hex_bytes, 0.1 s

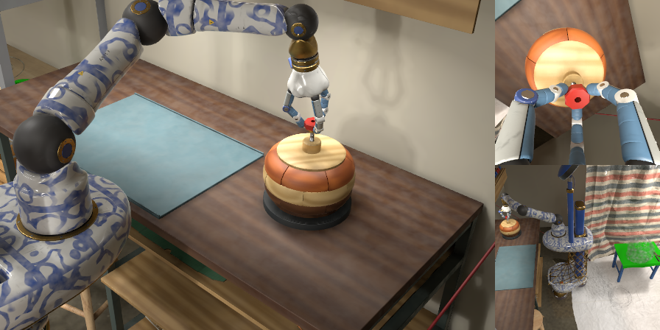R 159 685 1245, 18 98 9, 96 -15 -25, 34, tips 0 -25 146, 21 12 145, -23 12 145. Base. Camera 918, 1 54 84, 100 -1 0

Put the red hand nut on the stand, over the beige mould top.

80780181B8377E1802DCD800800800800800800800800800800800800
